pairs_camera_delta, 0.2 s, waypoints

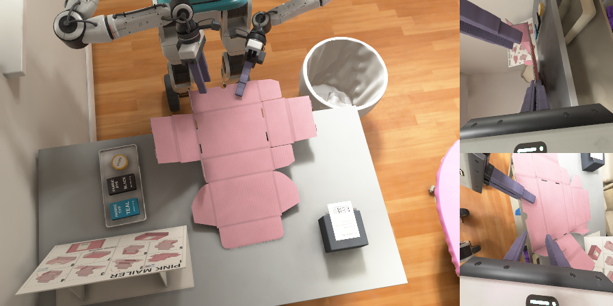R -82 -223 1304, 20 68 70, -16 73 -66, 50. L 31 -202 1352, -30 95 -12, -6 11 99, 3. Base. Camera 2083, 2 -33 -94

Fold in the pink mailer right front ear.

R: position x=+9 y=+4 z=+41 rotation rx=-24.2 ry=-10.7 rz=-13.9 | L: position x=+1 y=-1 z=+0 rotation rx=-0.4 ry=+0.1 rz=-0.1 grip=-2 | base forward=+0 left=+0 turn_left=+0.0
